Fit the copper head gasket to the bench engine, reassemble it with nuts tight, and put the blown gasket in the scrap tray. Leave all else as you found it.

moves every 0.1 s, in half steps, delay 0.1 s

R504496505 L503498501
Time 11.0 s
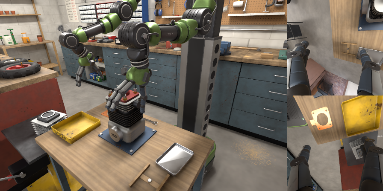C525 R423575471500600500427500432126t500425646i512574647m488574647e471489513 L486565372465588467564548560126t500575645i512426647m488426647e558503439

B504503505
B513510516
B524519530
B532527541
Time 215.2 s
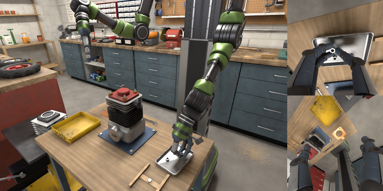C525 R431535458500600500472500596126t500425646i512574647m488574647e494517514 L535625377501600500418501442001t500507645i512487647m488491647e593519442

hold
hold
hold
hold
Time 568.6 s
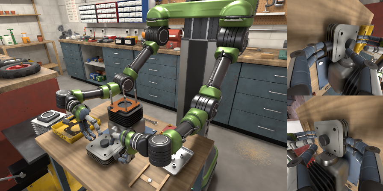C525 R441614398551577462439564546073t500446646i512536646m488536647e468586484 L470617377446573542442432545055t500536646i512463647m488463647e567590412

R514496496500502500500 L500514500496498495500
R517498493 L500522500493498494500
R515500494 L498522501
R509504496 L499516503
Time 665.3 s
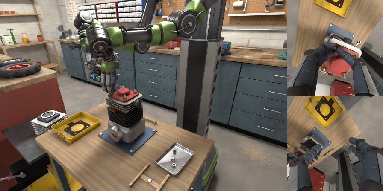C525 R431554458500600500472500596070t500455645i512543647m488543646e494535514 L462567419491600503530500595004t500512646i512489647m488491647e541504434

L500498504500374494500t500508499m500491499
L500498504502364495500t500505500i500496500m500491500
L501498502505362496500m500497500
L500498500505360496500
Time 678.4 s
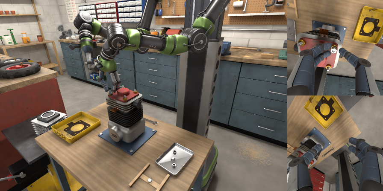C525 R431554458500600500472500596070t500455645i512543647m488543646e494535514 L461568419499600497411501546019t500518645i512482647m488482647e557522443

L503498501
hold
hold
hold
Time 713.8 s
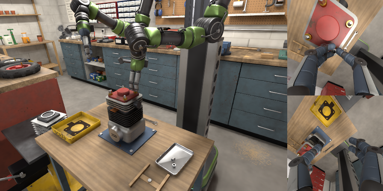C525 R431536458500600500472500596070t500455645i512543647m488543646e494517514 L489567422485599503520500598002t500510645i512492646m488490646e571512443

L502498499499476498500t500502500i500497500m500497500
L503498501498452496500t500502500i500496500m500495500
L499500503500420494500t500505500i500492500m500493500
L500500504501392493500t500506499m500495500
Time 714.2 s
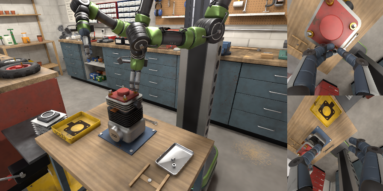C525 R431535458500600500472500596070t500455645i512543647m488543646e494517514 L489567421486599500504500600009t500514645i512489646m488487646e573512444

L497498503503378492500t500504500
L498498501505372491500
L497498499506370493500
L497498499508370494500
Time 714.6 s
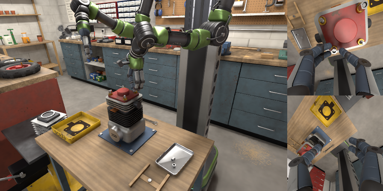C525 R431535458500600500472500596070t500455645i512543647m488543646e494517514 L489567421494600495441501580018t500519645i512483646m488483646e579516448

L497498499509370496500
L499496498508392499500
L500498500504430500500
hold
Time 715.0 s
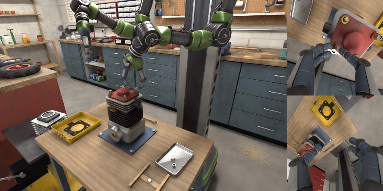C525 R431535458500600500472500596070t500455645i512543647m488543646e494517514 L488567421500600497403500525017t500517645i512483646m488483646e584518452

Lt500502501
hold
Lt500503501
Lt500504501
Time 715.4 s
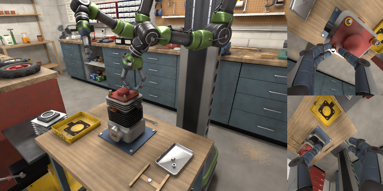C525 R431535458500600500472500596070t500455645i512543647m488543646e494517514 L488567421500600497401500517016t500516645i512483646m488483646e585519453

hold
Lt500505502
hold
Lt500505502
hold
Lt500506501
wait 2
Lt500506502
hold
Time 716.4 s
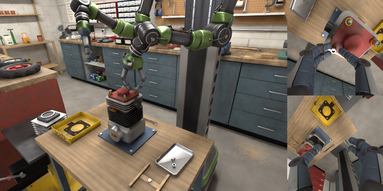C525 R431535458500600500472500596070t500455645i512543647m488543646e494517514 L488567421499600497401500517017t500518645i512483646m488483646e585519453

L502500499500500500500t500504502i500501501m500501501
L502502499502472499500t500497501i500504501m500504501
L503502497506436500500t500496500
L503504497506428500500t500495500i500506500m500506500
Lt500495500i500506499m500506499
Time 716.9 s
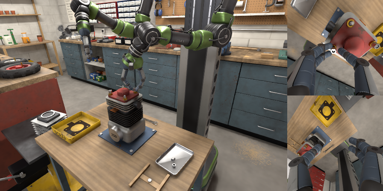C525 R431535458500600500472500596070t500455645i512543647m488543646e494517514 L488567421500600498400500504012t500515646i512486647m488485647e586519453

Lt500495500i500506499m500502499
L503498501498498501500t500495500i500506500
L501498502496534502500t500499500i500501500m500504499
L502498504494576500500t500494497i500504498m500508497
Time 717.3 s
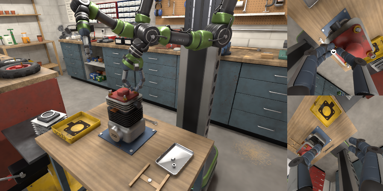C525 R431535458500600500472500596070t500455645i512543647m488543646e494517514 L488567420500600500401500483005t500510646i512491647m488486647e586519454

L502498506492612501500t500491495i500506496m500511496
L502498506490630502500m500509497
L505498507492636506500t500490495i500504498m500510496
L507496506492638508500t500489495m500511496
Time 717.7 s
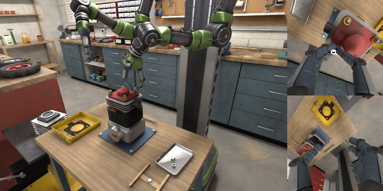C525 R431536458500600500472500596070t500455645i512543647m488543646e494517514 L488568421499600496405501532001t500510645i512495645m488487647e585518452

L510496504493638509500t500488494i500503499m500512495
L512496502496638510500m500513495
L511498500498638512500
L511496495500636511500i500502499
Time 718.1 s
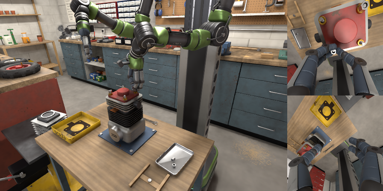C525 R431536458500600500472500596070t500455645i512543647m488543646e494517514 L489568422491599494455501589001t500509645i512496645m488488647e579516448

L511496495501608508500
L509496496502566504500
hold
hold
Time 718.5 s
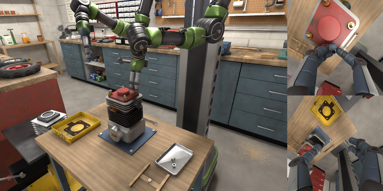C525 R431536458500600500472500596070t500455645i512543647m488543646e494517514 L489567422484599503517500599001t500510645i512496645m488488647e572512443

hold
Li500501500
Lt500492496m500508497
L505498496497496499500t500498499i500501500m500502499
L505498496497490499500t500501500i500499500m500499500
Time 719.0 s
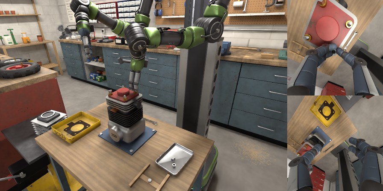C525 R431536458500600500472500596070t500455645i512543647m488543646e494517514 L489567422485599504521499598001t500510645i512495645m488487647e571512443

L506498498497478499500t500502500i500497500m500498500
L504498498498460496500t500503500i500496500m500497500
L503500501500428494500t500505500i500491500m500495500
L501500502501398491500t500506500i500488501
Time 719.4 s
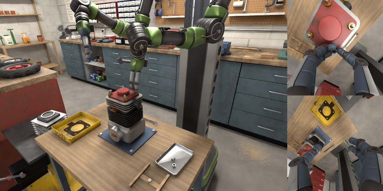C525 R431536458500600500472500596070t500455645i512543647m488543646e494517514 L489567421485599501508500600007t500513645i512493645m488485647e572512444

L499500503502378490500i500489501m500498499
L498498501503370492500t500502500i500494501
L497498499506370493500i500498501m500501500
L497498499507370495500
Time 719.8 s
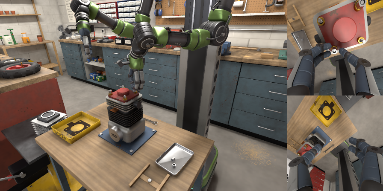C525 R431535458500600500472500596070t500455645i512543647m488543646e494517514 L489567421493600495445501584019t500518645i512482646m488482646e579516448

L497498497509370496500
L499498498510382498500i500501500
L499498498506418500500
hold
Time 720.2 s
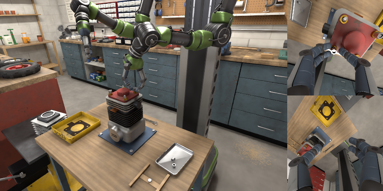C525 R431535458500600500472500596070t500455645i512543647m488543646e494517514 L488568421500600497404500528017t500517645i512482646m488483647e584518452

Lt500502501
Lt500504501
hold
Lt500505502
hold
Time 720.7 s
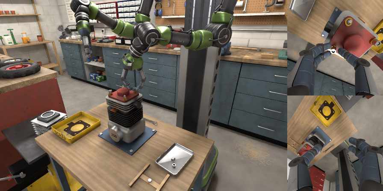C525 R431535458500600500472500596070t500455645i512543647m488543646e494517514 L488567421499600497401500517016t500516644i512483646m488483647e585519453

Lt500506502
L502500499500500500500t500506502
Lt500507502
hold
Lt500507502
L502502499500494500500t500500501i500504500m500505500
L502502499504462498500t500497501
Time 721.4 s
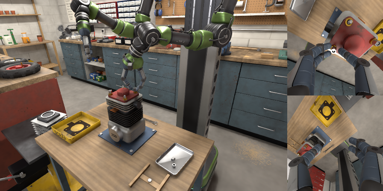C525 R431535458500600500472500596070t500455645i512543647m488543646e494517514 L488567421499600497401500517016t500517645i512483646m488483647e585519453

L503502497506430500500t500496500i500505500m500506500
L504502498506432500500t500495500i500505500m500501500
Lt500495500i500505500
L503498501500486500500t500495500i500505500
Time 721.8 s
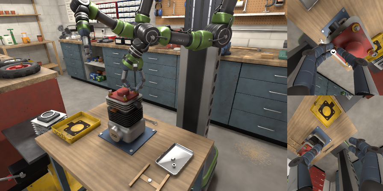C525 R431536458500600500472500596070t500455645i512543647m488543646e494517514 L488567420500600500401500486007t500512645i512488647m488486647e586519454

L503498501498508501500t500500499i500505500
L503498503496548500500t500500499i500505500
L502500506493588499500t500496498i500501499m500504498
L502498506492618501500t500490497i500504497m500508497
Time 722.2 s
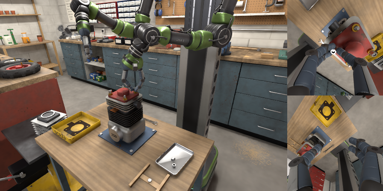C525 R431535458500600500472500596070t500455645i512543647m488543646e494517514 L488567420500600499400500495005t500511645i512493647m488486647e586519454

L505498507491632504500t500486494i500507496m500510496
L507498506492636508500t500486494i500508496m500510496
L509498505492638508500
L510498502493638509500m500509497
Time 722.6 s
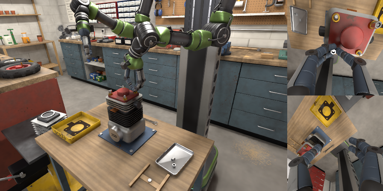C525 R431536458500600500472500596070t500455645i512543647m488543646e494517514 L488568421496600494422501562000t500508645i512495645m488488646e583518451

L511496500496638510500i500506498
L512496497498638512500i500505498
L511496495500632511500
L508496494500596506500
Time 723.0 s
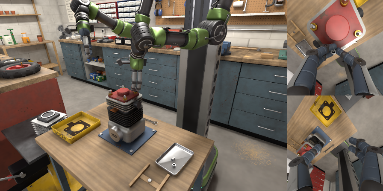C525 R431535458500600500472500596070t500455645i512543647m488543646e494517514 L489568422486599498488501599000t500509645i512495645m488489646e577515446

L507496495501554502500
hold
hold
hold
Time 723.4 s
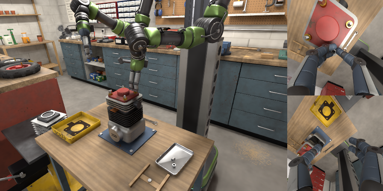C525 R431536458500600500472500596070t500455645i512543647m488543646e494517514 L489568422484599503521500598000t500509645i512495645m488489646e571512443

hold
L505498496500496500500t500493497i500502499m500504498
L505498496500492500500t500501500i500501500m500501500
L505498496499480498500t500502500i500498500m500499500
L503498497498466496500t500502500i500497500m500497500
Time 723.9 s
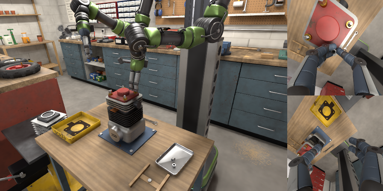C525 R431535458500600500472500596070t500455645i512543647m488543646e494517514 L489567422484599503519500598002t500511646i512495646m488488646e571512443

L502498499498434494500t500502500i500496500m500496500
L501500502499404492500t500506499i500490500m500493500
L499498503501382491500t500506499i500489500m500496500
L499498503505374491500t500505499i500491500m500498500
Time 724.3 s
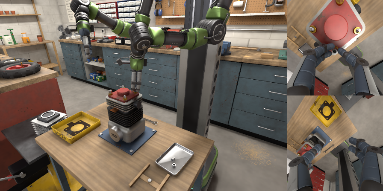C525 R431536458500600500472500596070t500455645i512543647m488543646e494517514 L489568421488599497481501598013t500516645i512488646m488483646e575514445

L496498502506372493500t500502500i500496501
L497498499507370495500i500499501
L497498499509370496500
L499498498508376499500t500499500
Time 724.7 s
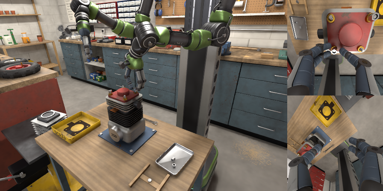C525 R431535458500600500472500596070t500455645i512543647m488543646e494517514 L488568421497600494421501561020t500519645i512482646m488482646e582517450

L499498498506410500500
L499496498503450501500
Lt500502501
L499498498
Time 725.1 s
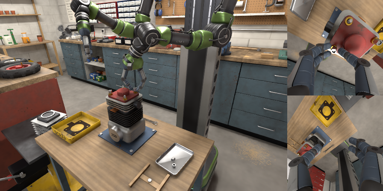C525 R431535458500600500472500596070t500455645i512543647m488543646e494517514 L488567421500600497402500518017t500516644i512482647m488482646e585519453

Lt500504501
Lt500504502
Lt500505502
Lt500506502
hold
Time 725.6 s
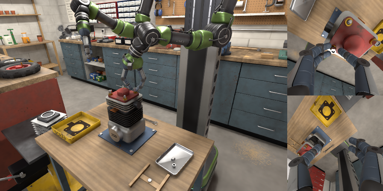C525 R431535458500600500472500596070t500455645i512543647m488543646e494517514 L488567421499600497401500517016t500516645i512482647m488482646e585519453

Lt500507502
hold
Lt500508502
hold
Lt500509502
L500502500500498500500t500503502i500502500m500501500
L502502499502470499500t500498501i500505500m500504500
L503504497506434500500t500497500
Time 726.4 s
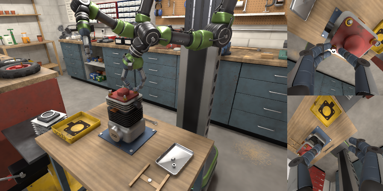C525 R431535458500600500472500596070t500455645i512543647m488543646e494517514 L488567421499600497401500516016t500516645i512483647m488483646e585519453

L504504498506430500500t500496500i500505500m500504500
L502500499504452500500t500495500i500505500m500501500
L503498501i500505500m500499500
L503498501500502500500t500496500i500505500
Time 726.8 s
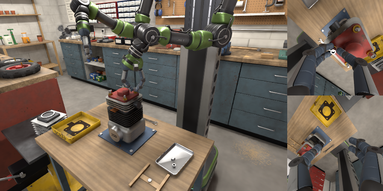C525 R431535458500600500472500596070t500455645i512543647m488543646e494517514 L488568420500600500401500483007t500511645i512489647m488485647e586519454

L503498503497538499500t500495500i500505500
L502500506494580500500t500498499i500502499m500502499
L502500506492614501500t500495497i500504497m500505498
L505500507491632504500t500491495i500507496m500508497
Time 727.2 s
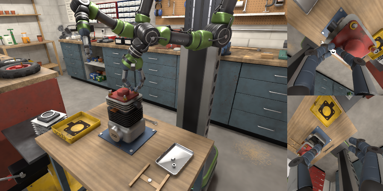C525 R431535458500600500472500596070t500455645i512543647m488543646e494517514 L488568421500600498400501507004t500509646i512491647m488485646e586519454

L507498506492636506500t500488494i500508496m500509497
L509498505492638508500i500506498
L510498504493638509500i500502499m500509497
L512496502496638510500i500500501
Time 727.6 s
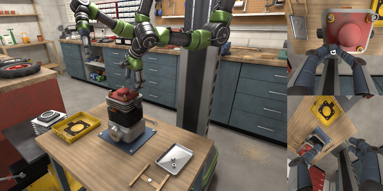C525 R431536458500600500472500596070t500455645i512543647m488543646e494517514 L488568421495600494432501574000t500508645i512497644m488486646e582517450

L513498499498638512500
L511498495500636511500
L510496494501604508500
L508496494
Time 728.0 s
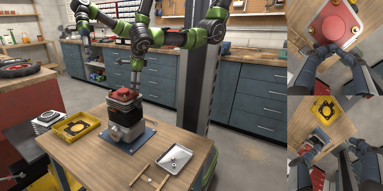C525 R431535458500600500472500596070t500455645i512543647m488543646e494517514 L489568422485599500503500600000t500508645i512497645m488486646e575514445

L507496495500524500500
hold
hold
hold
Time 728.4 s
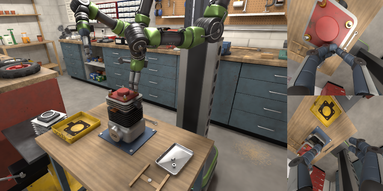C525 R431536458500600500472500596070t500455645i512543647m488543646e494517514 L489568422484599504521500598000t500508645i512497645m488486646e571512443

L505498496499496498500t500493497m500506498
L505498496499492498500t500499500m500501500
L505498496499482498500t500501500i500499500m500499500
L505500496498466496500t500502500i500497500m500497500
L504500498498434494500t500503499i500495500m500496500
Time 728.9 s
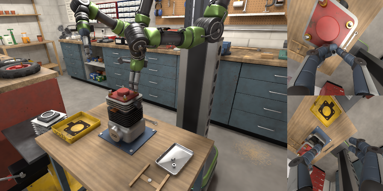C525 R431535458500600500472500596070t500455645i512543647m488543646e494517514 L489567422485599504518499598002t500510646i512497645m488485646e571512443

L502500499499404492500t500506499i500489501m500494500
L501500502501380491500t500507500i500485502m500496501
L498498501502370490500i500487502m500500501
L498498501505368491500i500494501m500503500
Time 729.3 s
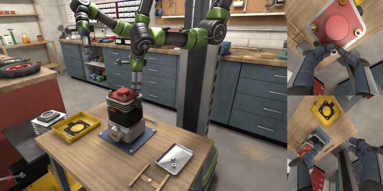C525 R431536458500600500472500596070t500455645i512543647m488543646e494517514 L489568421489599497474500597015t500516645i512488645m488480646e577515446

L497496499508370494500t500501500i500499500m500503500
L497498497509370496500i500501500
L497498497508376499500
L499498498506410500500
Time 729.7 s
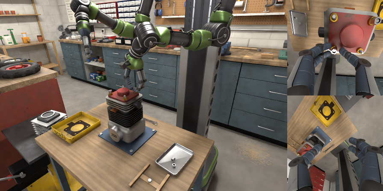C525 R431535458500600500472500596070t500455645i512543647m488543646e494517514 L488568421498600495416501554019t500519645i512482646m488483647e583518451

Lt500501501
L499496498
Lt500503501
Lt500503501
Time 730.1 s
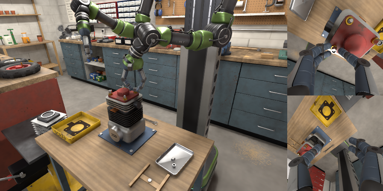C525 R431535458500600500472500596070t500455645i512543647m488543646e494517514 L488568421500600498402500518017t500516645i512482646m488483647e585519453

Lt500504501
hold
Lt500505501
Lt500506501
hold
L499496498500494500500t500499501i500504500m500504500
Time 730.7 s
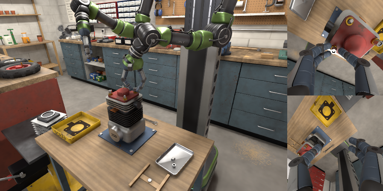C525 R431535458500600500472500596070t500455645i512543647m488543646e494517514 L488568421500600498401500517017t500517645i512482646m488483647e585519453

L500496496503462501500t500497501m500505500
L500496496504430500500t500497501i500504500m500505500
L503496497504432500500t500496500i500504500m500505500
Lt500495500i500504500m500500499
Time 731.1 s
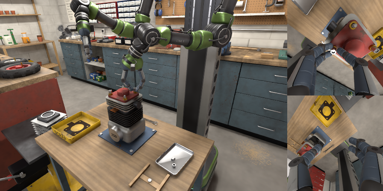C525 R431535458500600500472500596070t500455645i512543647m488543646e494517514 L488568420500600499400500495009t500513645i512486646m488487647e586519454

L503498501501486502500t500495500i500505500
L503498501498508501500t500497500i500505500m500500499
L503500503496546500500t500501500i500505500
L504500505493586499500i500505500m500501500
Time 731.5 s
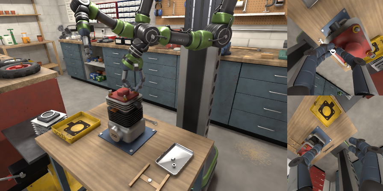C525 R431535458500600500472500596070t500455645i512543647m488543646e494517514 L488567420500600499401500486005t500510646i512491647m488485647e586519454

L504500505492618501500t500495498i500501499m500503499
L504498505491632504500t500489496i500504497m500506498
L505498507492638506500t500485494i500507496m500509497
L506496504492638508500t500486493
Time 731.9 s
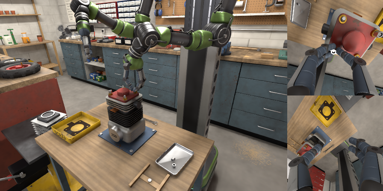C525 R431536458500600500472500596070t500455645i512543647m488543646e494517514 L488568421498600495411501546002t500509646i512494646m488487646e584518452

L510498502493638509500m500508497
L511496500496638510500t500487494
L512496497498638512500
L510496494499632509500
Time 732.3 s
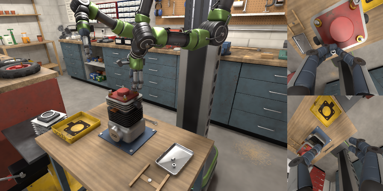C525 R431535458500600500472500596070t500455645i512543647m488543646e494517514 L489568422489599495469501595000t500508645i512497645m488487646e579516448

L510496494500596506500
hold
hold
hold
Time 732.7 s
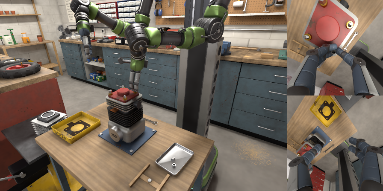C525 R431536458500600500472500596070t500455645i512543647m488543646e494517514 L489568422484599503519500598000t500508645i512497645m488487646e572512443

hold
hold
L504496494499496498500t500489494i500503498m500507497
L504498494499492498500t500497497i500496500m500502499
L504498494499482498500t500507500i500489502m500497501
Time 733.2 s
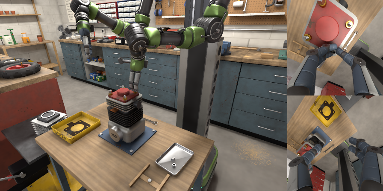C525 R431535458500600500472500596070t500455645i512543647m488543646e494517514 L489568422485599503520500598000t500509645i512497645m488487646e571512443

L505498496499466498500t500509500i500486502m500495501
L502498499498434494500t500509501i500487502m500495501
L499498503499404492500i500494500
L497498503501382491500t500502500i500498500m500499500
